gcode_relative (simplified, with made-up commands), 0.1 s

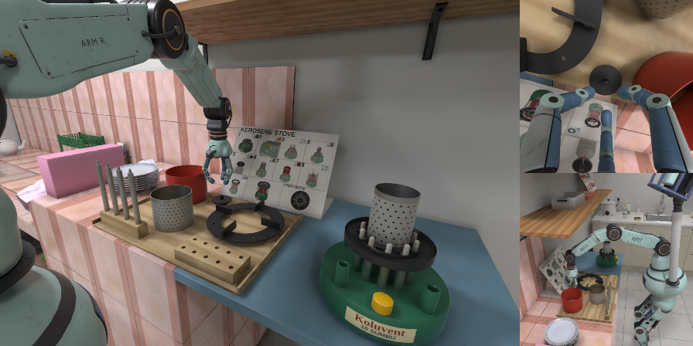R 622 162 99, 0 0 -100, 20 98 0, 40, tips 0 -28 147, 24 14 147, -24 14 147. Base. Camera -50 -365 406, 83 45 -32, 48 -88 1

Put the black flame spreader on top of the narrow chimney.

G91 G1 X0.9 Y-0.4 Z-11.2 A0.0 B0.0 C0.0 S23.9
M100 (thumb) 0.0 12.2 -0.1
M100 (index) -10.3 -6.2 -0.5
M100 (middle) 10.5 -6.3 -0.3
